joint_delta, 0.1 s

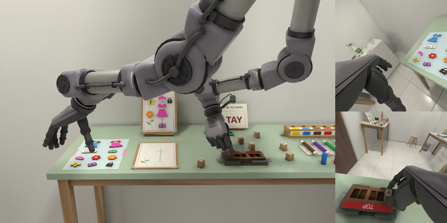R joints -4 18 78 46 -102 -92, 222 -341 49, -40 -15 -90, -12 99 -11, 6, tips 15 31 124, 22 61 126, 5 45 63, -12 43 55, -28 40 51. L joints 30 -16 51 158 46 -166, 623 -3 150, 0 0 -100, -100 0 0, 96, tips 15 12 123, 26 -105 124, 5 -106 125, -16 -106 122, -40 -102 103. Torso joints 652. Base. Camera 96 571 477, 36 -89 -30, -93 -37 -2

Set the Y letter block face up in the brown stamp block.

R502498492496504496494t505519494i498481493m500500500r500499500l500499500 L499500501500500499500 B500500500
